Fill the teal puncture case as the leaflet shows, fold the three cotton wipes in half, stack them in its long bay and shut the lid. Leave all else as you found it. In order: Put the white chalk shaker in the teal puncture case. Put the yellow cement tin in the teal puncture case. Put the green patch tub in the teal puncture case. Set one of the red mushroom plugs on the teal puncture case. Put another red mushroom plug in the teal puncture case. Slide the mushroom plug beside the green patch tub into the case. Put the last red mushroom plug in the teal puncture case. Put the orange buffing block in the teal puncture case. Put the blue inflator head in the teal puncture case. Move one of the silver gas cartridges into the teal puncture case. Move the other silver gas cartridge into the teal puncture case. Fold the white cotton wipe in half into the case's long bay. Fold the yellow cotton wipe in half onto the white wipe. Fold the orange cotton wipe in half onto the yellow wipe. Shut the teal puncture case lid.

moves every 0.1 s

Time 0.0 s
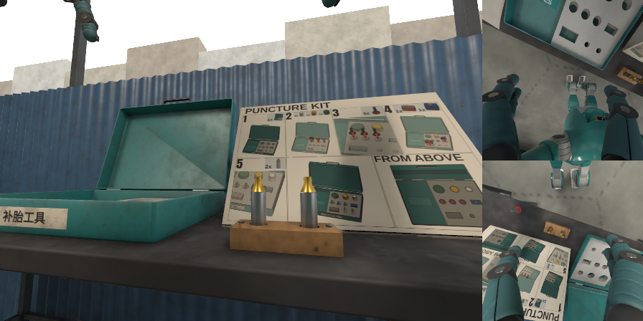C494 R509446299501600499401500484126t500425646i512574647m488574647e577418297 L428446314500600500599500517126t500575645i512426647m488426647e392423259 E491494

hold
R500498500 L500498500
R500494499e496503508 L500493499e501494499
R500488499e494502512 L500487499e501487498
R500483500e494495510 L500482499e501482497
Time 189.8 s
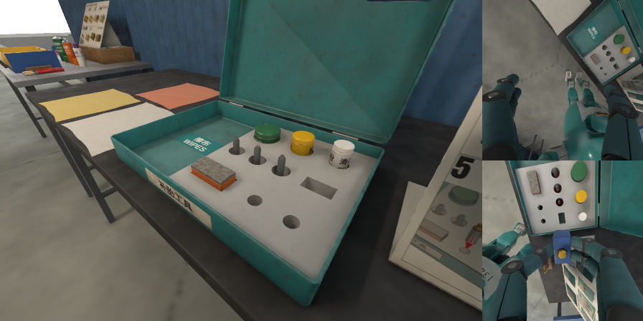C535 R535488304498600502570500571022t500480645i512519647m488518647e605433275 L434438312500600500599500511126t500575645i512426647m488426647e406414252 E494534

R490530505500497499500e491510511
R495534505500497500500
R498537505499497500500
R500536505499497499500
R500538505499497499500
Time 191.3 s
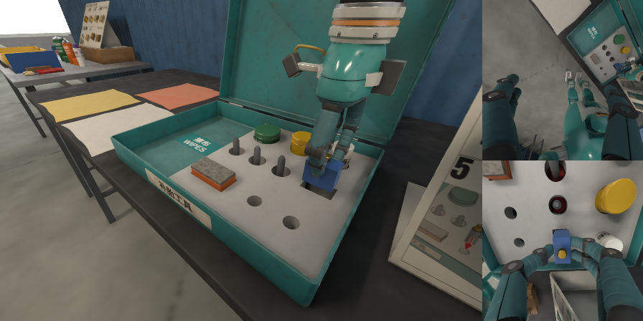C535 R532541309500600500564499577022t500480645i512519647m488518647e598458285 L434439312500600500599500511126t500575645i512426647m488426647e406414251 E494534

R500500500
hold
R500500499
R500500498
R500501498500500501500
R500502497
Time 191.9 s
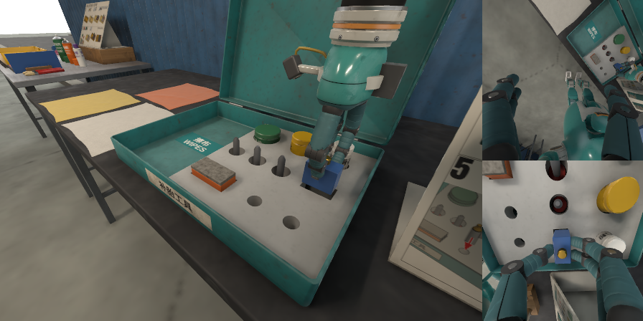C535 R532542308500600500564500577022t500480645i512519647m488518647e599458285 L434439312500600500599500511126t500575645i512426647m488426647e406414251 E494534

R499502497500499501500
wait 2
R500499500
hold
R500500500
R500502500
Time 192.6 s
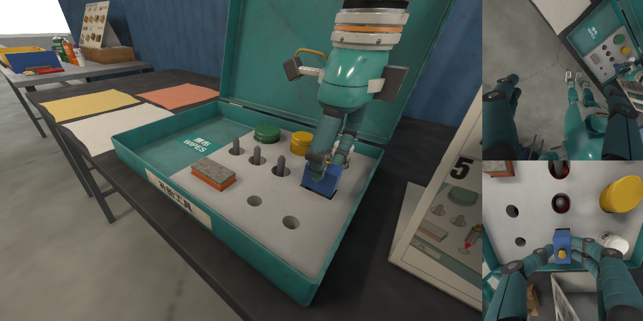C535 R531542307499600500563500577022t500480645i512519647m488518647e599459285 L434439312500600500599500511126t500575645i512426647m488426647e406414251 E494534

R500503500
R500504500
R500504500
R500504500
R500504500
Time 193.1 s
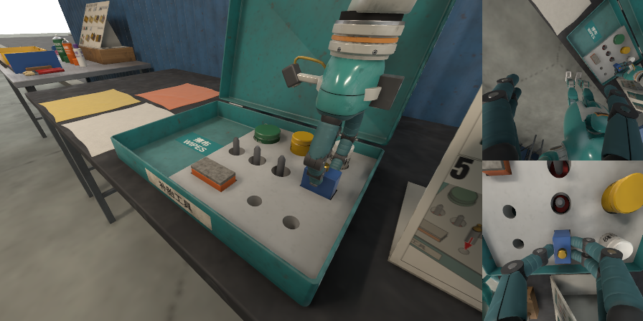C535 R531544307499600500563500577022t500480645i512519647m488518647e599460285 L434439312500600500599500511126t500575645i512426647m488426647e406414251 E494534

R500504500
R500504500
R500504500
R500504500
R500504500
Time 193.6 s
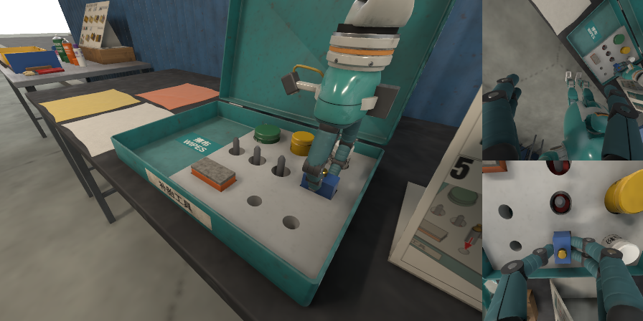C535 R531546307499600500563500577022t500480645i512519647m488518647e599461285 L434439312500600500599500511126t500575645i512426647m488426647e406414251 E494534

R500504500
R500504500
R500504500
hold
hold
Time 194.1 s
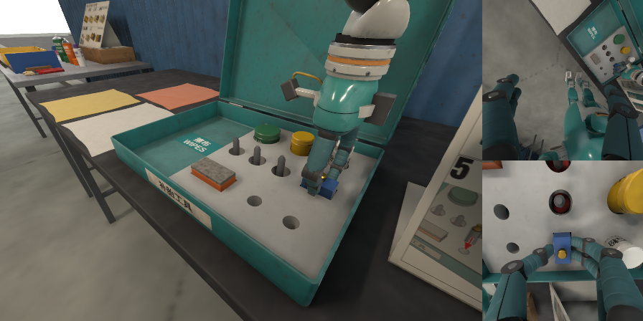C535 R531548307499600500563500577022t500480645i512519647m488518647e598463286 L434439312500600500599500511126t500575645i512426647m488426647e406414251 E494534

hold
Rt500505499i500496499m500495499
Rt500501500i500499500m500499500
Rt500499500i500502500m500502500
Rt500497500i500503500m500503500
Rt500496500i500504500m500504500
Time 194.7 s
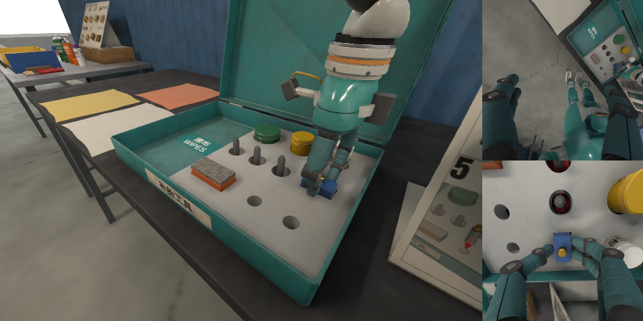C535 R531548307499600500563500577026t500477646i512521647m488521647e598463286 L434439312500600500599500511126t500575645i512426647m488426647e406414251 E494534

Rt500495500i500505500m500506500
Rt500497500
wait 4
Rm500499500
hold
hold
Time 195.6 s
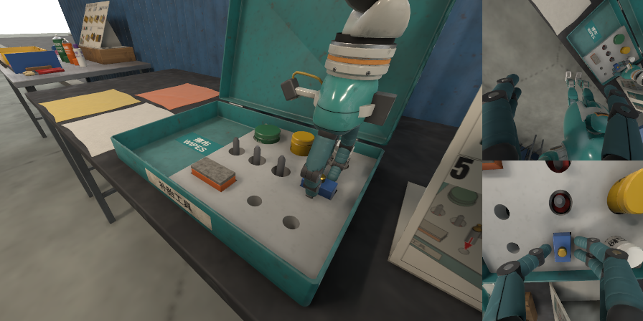C535 R531548307499600500563500577035t500474646i512525647m488525647e598463286 L434439312500600500599500511126t500575645i512426647m488426647e406414251 E494534

R500492500
R500482500
R500471500
R500465500e502478497
R500463500
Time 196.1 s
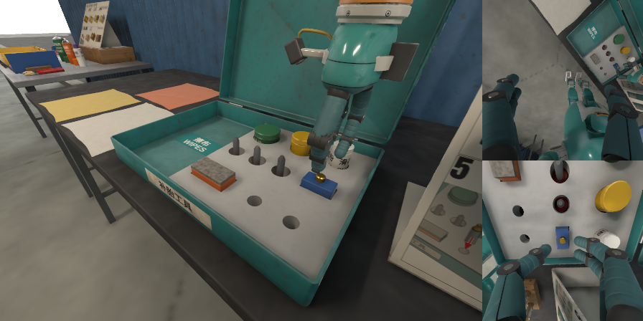C535 R531535307499600501563500577035t500474646i512525647m488525647e600456284 L434438312500600500599500511126t500575645i512426647m488426647e406414252 E494534

R500463500
R500463500
R500464500
R500472500
R500482500
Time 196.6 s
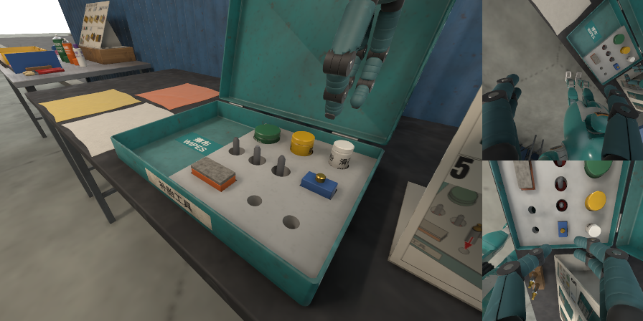C535 R531517307499600500563500577035t500474646i512525647m488525647e601447282 L434438312500600500599500511126t500575645i512426647m488426647e406414252 E494534

R500491500
hold
hold
hold
B499503496
B497508490
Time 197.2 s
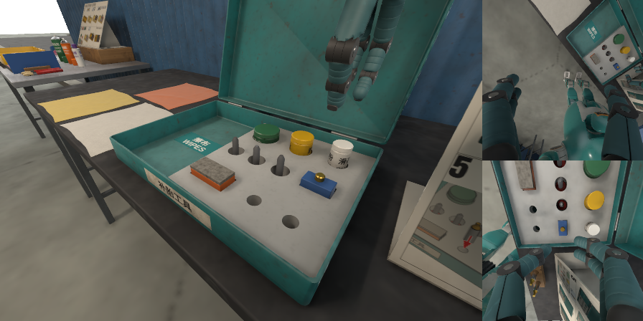C535 R531516307499600500563501577035t500474646i512525647m488525647e601446282 L434438312500600500599500511126t500575645i512426647m488426647e406414251 E494534

B495515483
B493521477
B492525471
B490529466
B489532462
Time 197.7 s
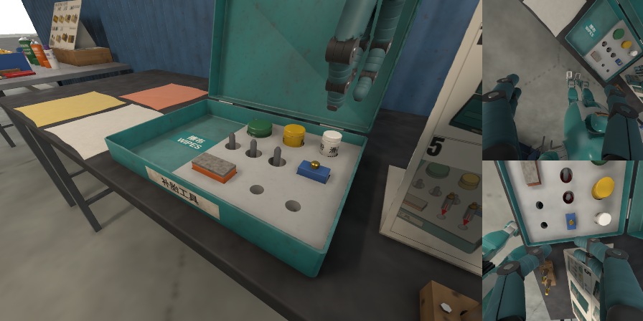C535 R531516307499600500563501577035t500474646i512525647m488525647e602446284 L434438312500600500599500511126t500575645i512426647m488426647e407414251 E494534

B489534460
B489535459
B489536459
B489535459
B489532462
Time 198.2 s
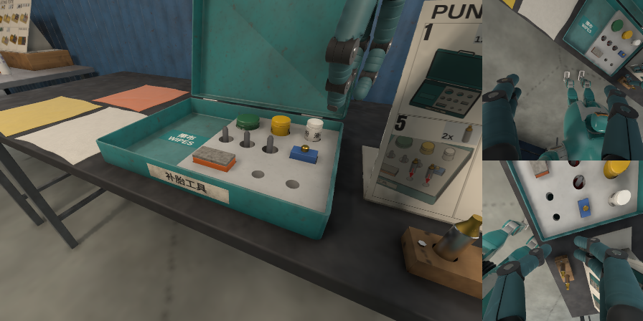C535 R531516307499600500563500577035t500474646i512525647m488525647e602446284 L433438312500600500599500511126t500575645i512426647m488426647e407414251 E494534

B490529466
B492526470
B493521475
B495515481
B497509489
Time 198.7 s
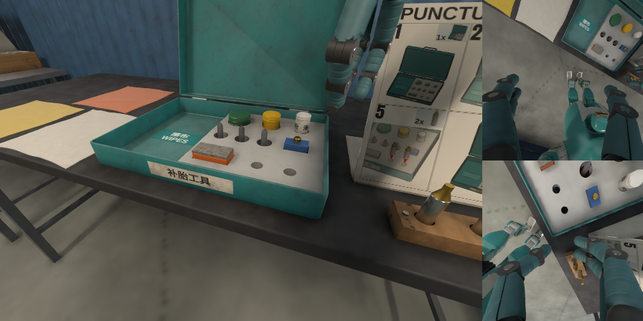C535 R531516307499600500563500577035t500474646i512525647m488525647e602446282 L433439312500600500599500511126t500575645i512426647m488426647e407414252 E494534

B499504496
hold
hold
hold
hold
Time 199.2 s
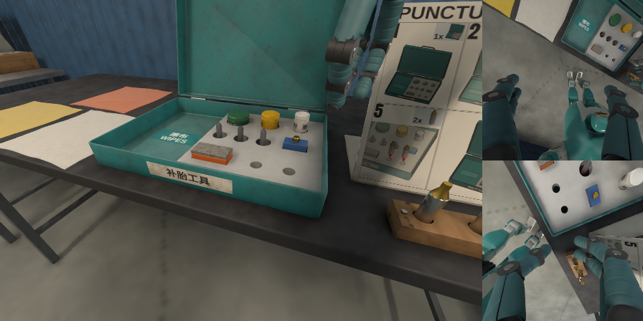C535 R531516307499600500563500577035t500474646i512525647m488525647e601446282 L434438312500600500599500511126t500575645i512426647m488426647e406414252 E494534

E498499
E485493
E465482
E452476
E458479
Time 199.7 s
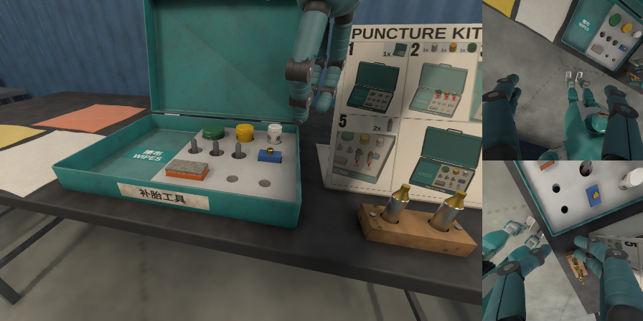C531 R520517310499600500552500585035t500474646i512525647m488525647e593447294 L422440301500600500597500525126t500575645i512426647m488426647e404415238 E486530

hold
hold
hold
hold
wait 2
R508501498500497500500
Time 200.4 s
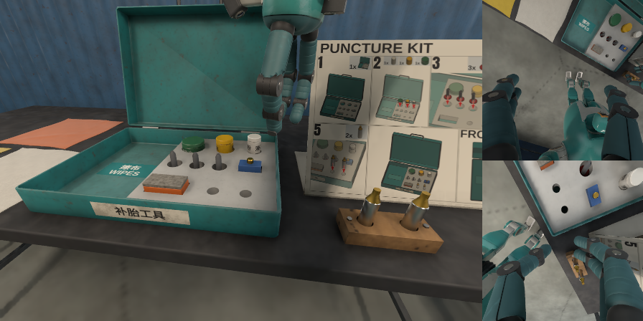C529 R515518311499600500547500588035t500474646i512525647m488525647e588448300 L418441296500600500595500531126t500575645i512426647m488426647e403416231 E483529

R516501497500494500500
R525501495500491500500
R531502493500489499500
R533502493500488499500
R532502493500488500500
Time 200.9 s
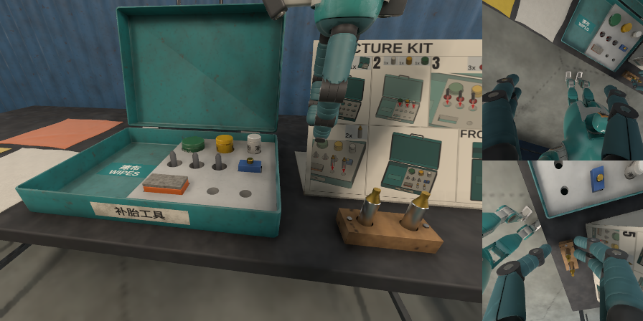C529 R528519308499600500531500595035t500474646i512525647m488525647e601448294 L418441296500600500595500531126t500575645i512426647m488426647e403416231 E483529

R532503493500488500500
R531505493500489499500
R527510494500491499500
R522516496500494499500
R517523498
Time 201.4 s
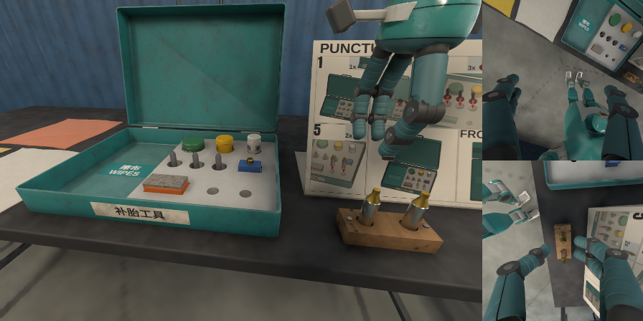C529 R544523305500600500513500599035t500474646i512525647m488525647e615449286 L418441296500600500595500531126t500575645i512426647m488426647e403416231 E483529

R513527499
R509523499500500500500e504505498
R505515499
R502507499
hold
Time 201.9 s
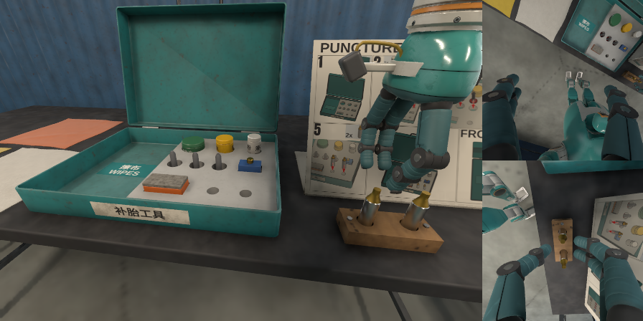C529 R548533304500600500512500599035t500474646i512525647m488525647e617452284 L418441296500600500595500531126t500575645i512426647m488426647e403416231 E483529

hold
hold
R500504500t500503499i500498499m500497499
R500508500t500507498i500495498m500494498
R500512500501500500500t500503499i500498499m500497499
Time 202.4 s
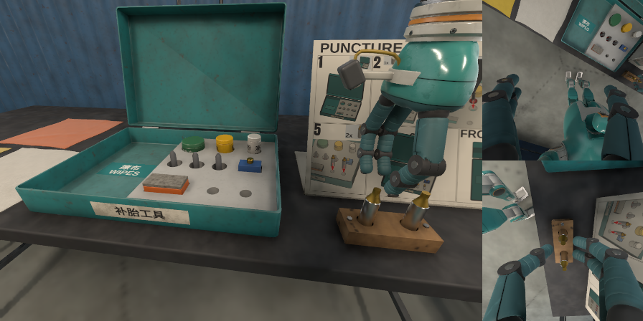C529 R548536304500600500513500599028t500478645i512523646m488522646e617453285 L418441296500600500595500531126t500575645i512426647m488426647e403416231 E483529

R499514500t500505499i500496499m500496499
R499515500t500499501i500500501m500501501
R499516500501500500500t500502500i500499500m500499500
R500516499t500498501i500501501m500501501
R500515499501500500500
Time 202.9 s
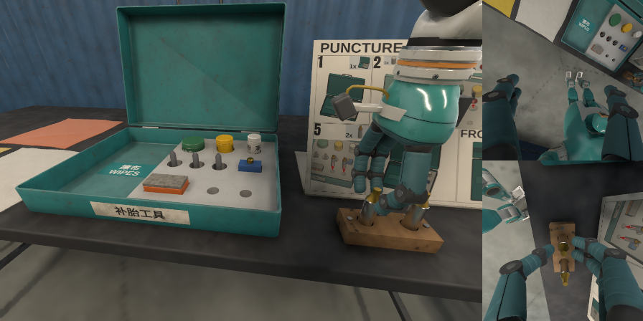C529 R548544304500600502512498599026t500479645i512522646m488521646e616457287 L418441296500600500595500531126t500575645i512426647m488426647e403416231 E483529

R499511500
R499507500
R500504500t500499500
hold
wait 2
Rt500505500i500495500m500495500
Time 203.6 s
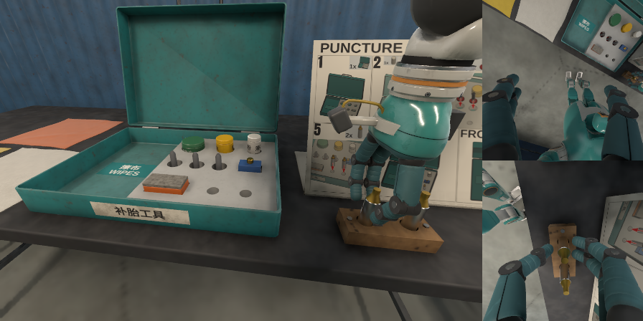C529 R548547304500600502512498599028t500477645i512522647m488522647e615459287 L418441296500600500595500531126t500575645i512426647m488426647e403416231 E483529

hold
Ri500495500m500494500
Rt500505500i500495500m500494500
Rt500505500i500495500m500494500
Rt500505500i500495500m500494500
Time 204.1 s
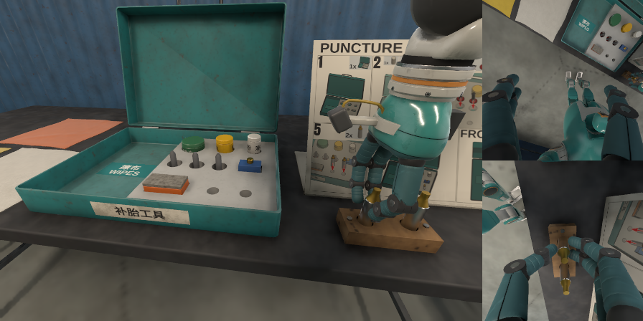C529 R548547304500600502512498599014t500484645i512516647m488514647e615459287 L418441296500600500595500531126t500575645i512426647m488426647e403416231 E483529

Rt500499500i500495500m500499500
Rt500499500i500495500
Ri500495500
Rt500502499i500499499m500497499
Rt500506498i500498499m500495498
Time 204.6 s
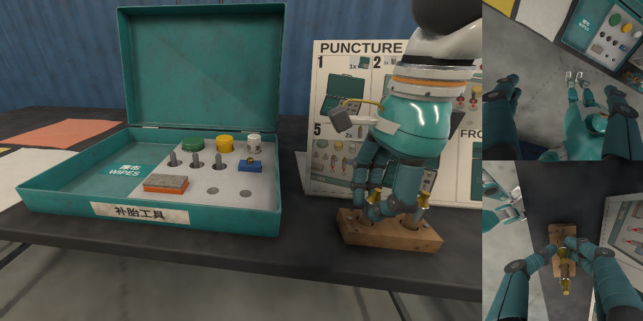C529 R548547304500600502512498599012t500483646i512510647m488514647e615459287 L418441296500600500595500531126t500575645i512426647m488426647e403416231 E483529

Rt500508498m500494498
Rt500506498i500498499m500495498
Ri500497499
Rt500504498
hold
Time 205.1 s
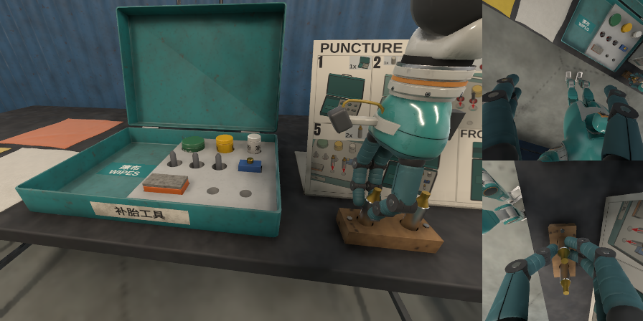C529 R548547304500600502512498599010t500485645i512511647m488513647e615459287 L418441296500600500595500531126t500575645i512426647m488426647e403416231 E483529

hold
R500495500
R500490499
R500488499
R500488500
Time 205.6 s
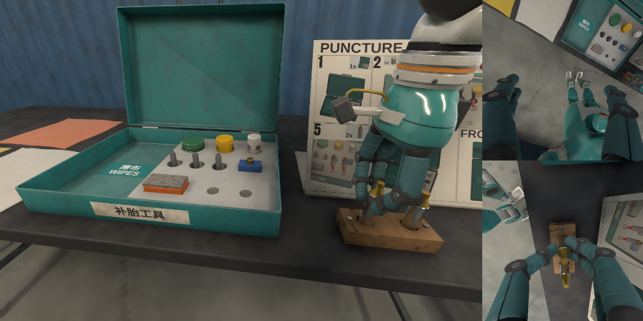C529 R548544304500600503512497599010t500485645i512511647m488513647e616457287 L418441296500600500595500531126t500575645i512426647m488426647e403416231 E483529

R500488500
R500489500
R500489500
R500490500
R500493500
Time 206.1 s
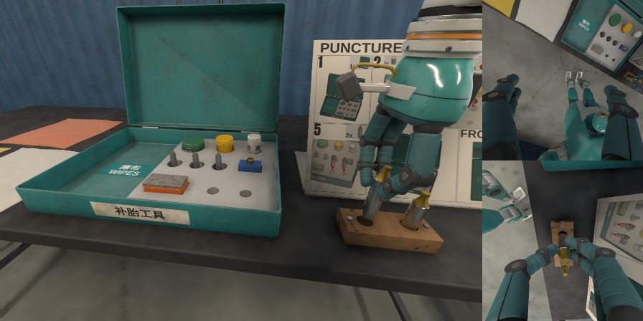C529 R548537304500600503513498599010t500485645i512511647m488513647e617455285 L418441296500600500595500531126t500575645i512426647m488426647e403416231 E483529

hold
hold
hold
R498494500
R495486500
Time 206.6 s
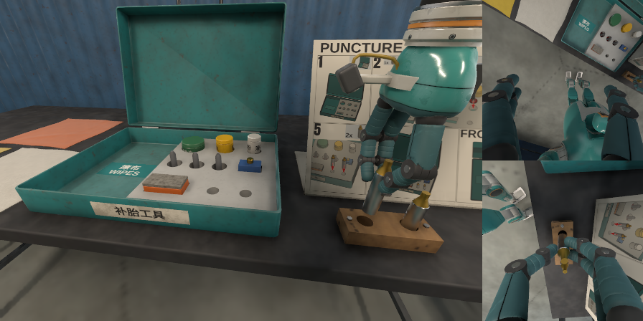C529 R547535304500600502512498599010t500485645i512511647m488513647e617454285 L418441296500600500595500531126t500575645i512426647m488426647e403416231 E483529

R491479501e494489502
R487476502
R483479503
R480486505
R476492507
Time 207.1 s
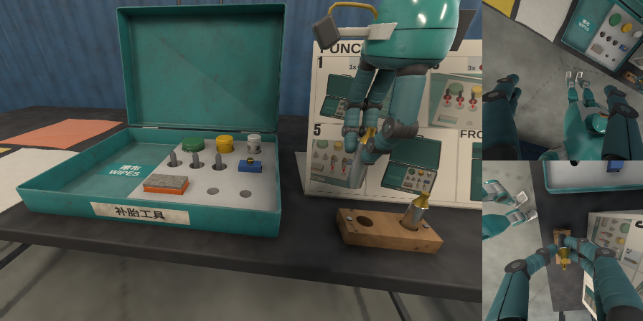C529 R538525306500600502513498599010t500485645i512511647m488513647e611450289 L418441296500600500595500531126t500575645i512426647m488426647e403416231 E483529

R472496509501500500500
R471499509
R471500509
R471500509
R470500509
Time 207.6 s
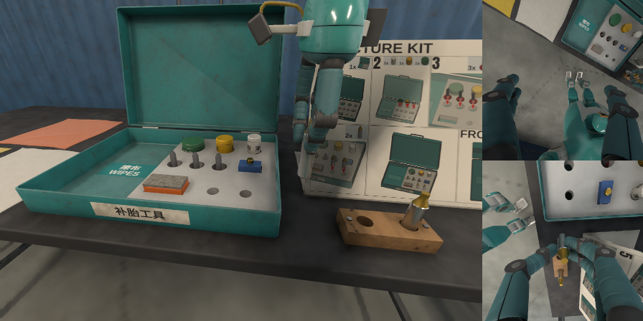C529 R522525311500600503512497599010t500485645i512511647m488513647e597452297 L418441296500600500595500531126t500575645i512426647m488426647e403416231 E483529

R470500509
R471500510501500499500e470500510
R471500510e469499509
R470500509
R470501509
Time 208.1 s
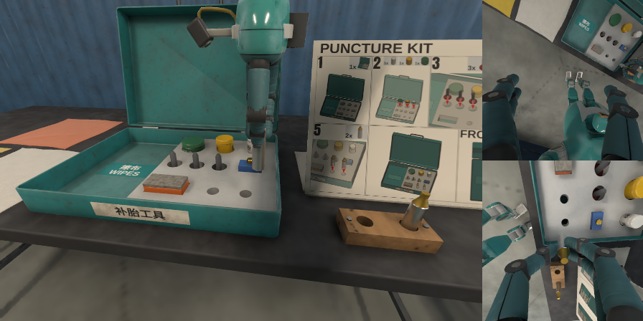C529 R506525316502600504512496599010t500485645i512511647m488513647e580453303 L418441296500600500595500531126t500575645i512426647m488426647e403416231 E483529

R471500509
R472501509
R473504508
R478509506
R483516505
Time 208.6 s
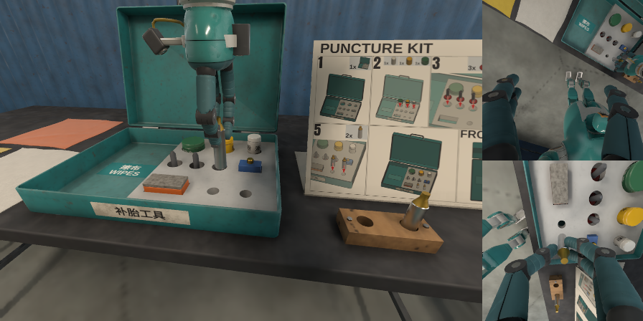C529 R492528320502600504512496599010t500485645i512511647m488513647e565456305 L418441296500600500595500531126t500575645i512426647m488426647e403416231 E483529

R489523503
R493526502
R496522501
R497515501e496505500
R499507500
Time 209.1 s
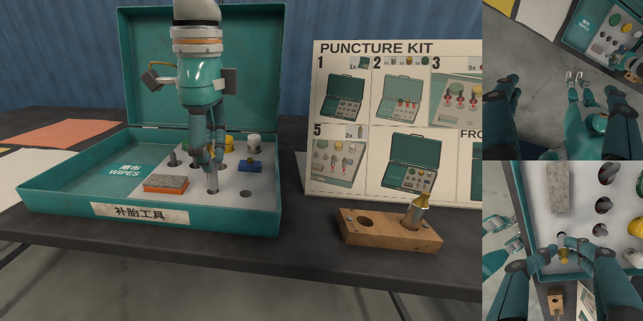C529 R489539321501600504512496599010t500485645i512511647m488513647e560463305 L418441296500600500595500531126t500575645i512426647m488426647e403416231 E483529

hold
hold
hold
R500501500
R500503500
R500504499
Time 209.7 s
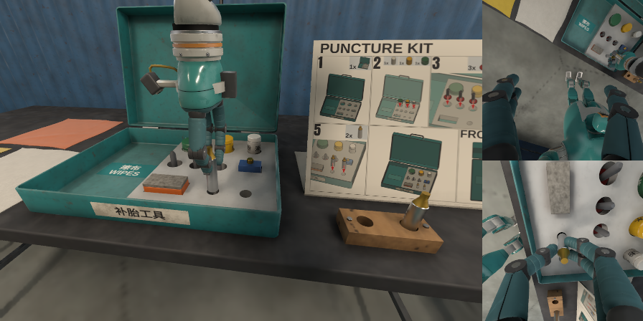C529 R489540321501600504512496599010t500485645i512511647m488513647e560463305 L418441296500600500595500531126t500575645i512426647m488426647e403416231 E483529

R500504499
R500504500
R500504500
R500504500
R500505500i500496498
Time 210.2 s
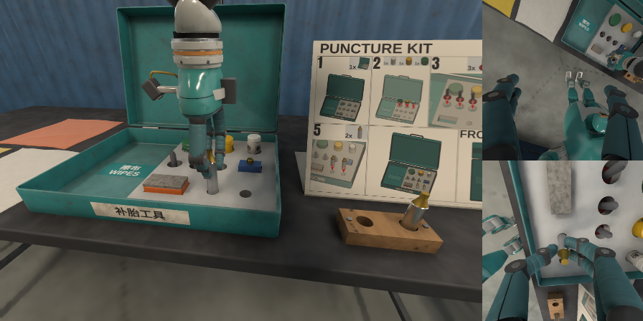C529 R489541320501600504512496599010t500485645i512510646m488513647e560464305 L418441296500600500595500531126t500575645i512426647m488426647e403416231 E483529

R500499500t500505499
hold
R500498501t500506498
Rm500495499
hold
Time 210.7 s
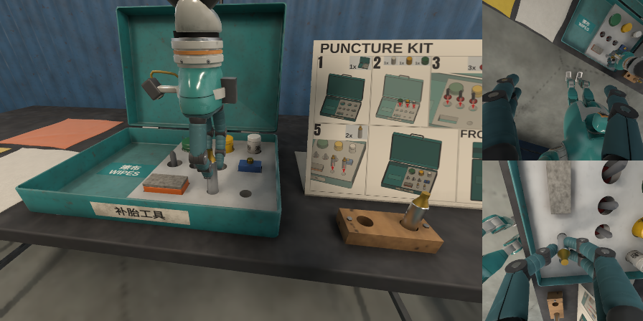C529 R489541321501600504512496599010t500485645i512510646m488513647e560464305 L418441296500600500595500531126t500575645i512426647m488426647e403416231 E483529

hold
Rt500508497i500495498m500492497
Rt500515494i500490496m500487495
Rt500521490i500486493m500483492
Ri500486493
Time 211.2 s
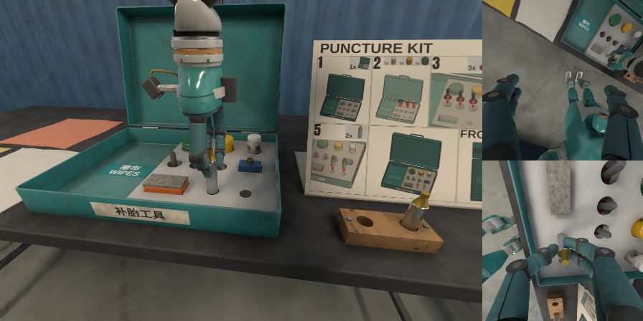C529 R489541321501600504512496599007t500486645i512509645m488512647e560464305 L418441296500600500595500531126t500575645i512426647m488426647e403416231 E483529

Rt500515493i500490495m500486494
Rt500514494i500491497
hold
hold
R500501500
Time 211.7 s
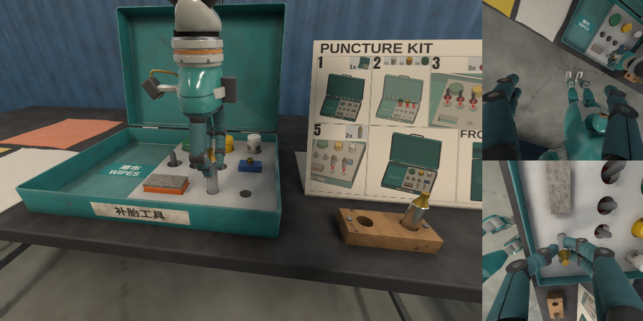C529 R489541321501600504512496599008t500486645i512508646m488512647e560464305 L418441296500600500595500531126t500575645i512426647m488426647e403416231 E483529

R500502500
R500502500
R500502500
R500503500
R500504500t500515493i500491496
R500505500t500517492i500489495m500484493
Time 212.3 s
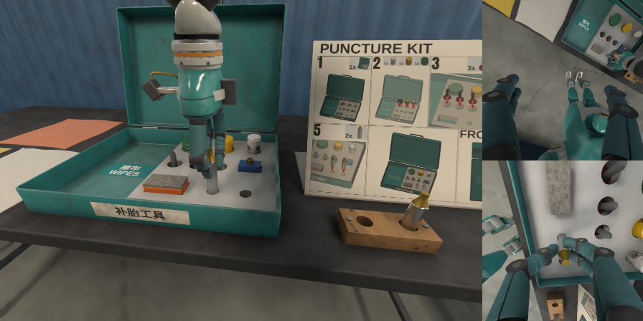C529 R489542321501600504512496599007t500486645i512508646m488512647e560464305 L418441296500600500595500531126t500575645i512426647m488426647e403416231 E483529

Rt500519490i500488494m500482492
R501505500t500520490i500487494
hold
Rm500481492
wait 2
R500504499t500526486i500483492m500475488
